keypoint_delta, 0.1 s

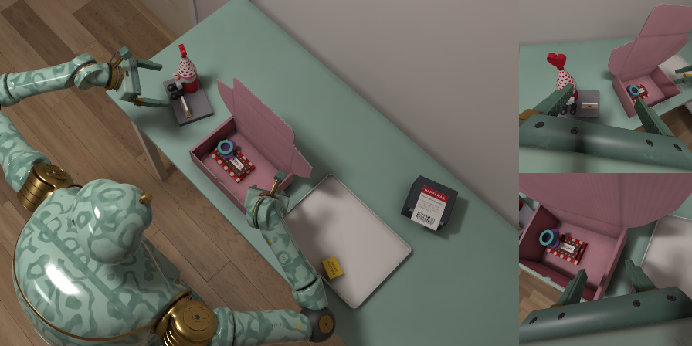R 37 1323 482, 7 82 57, 98 6 -21, 69. L -265 1204 753, 80 58 18, 22 1 -98, 110. Base. Camera 1439, 1 93 38, 100 -1 0

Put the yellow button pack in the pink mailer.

R516499472523505502515505474 L500500500500500500499500500 B500500500
